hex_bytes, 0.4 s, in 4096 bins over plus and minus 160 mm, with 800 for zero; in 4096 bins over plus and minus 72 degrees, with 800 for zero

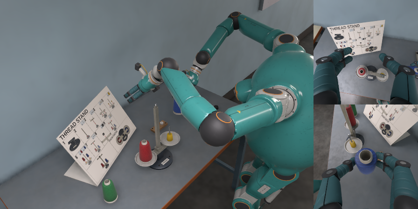R 73 864 1168, -54 71 -46, -65 -1 76, 42, tips 0 -29 145, 12 29 146, -12 31 147. L -120 654 934, -57 70 42, 59 0 80, 64, tips 0 41 145, 12 -40 147, -12 -40 147. Base. Camera 1088, -3 61 79, 100 5 0

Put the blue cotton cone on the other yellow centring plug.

C216728C579E807860C8A8008008008008008008008008008008008008008008007E6800800800800800800800800800800800800
